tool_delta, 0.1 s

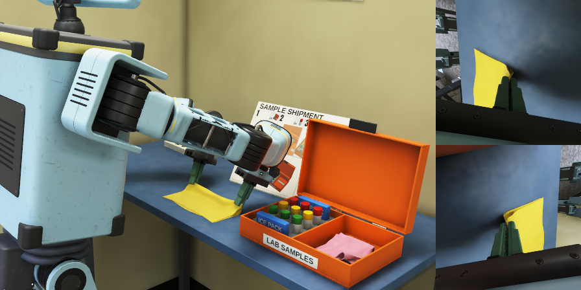R 77 602 1442, -44 88 -20, -67 -47 -58, 2. L -68 601 1609, -27 87 -41, 66 47 58, 2. Base. Camera 636, 1 28 96, 100 -2 0

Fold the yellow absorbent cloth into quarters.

R500500500500500500513 L500500500500500500513 B500500500
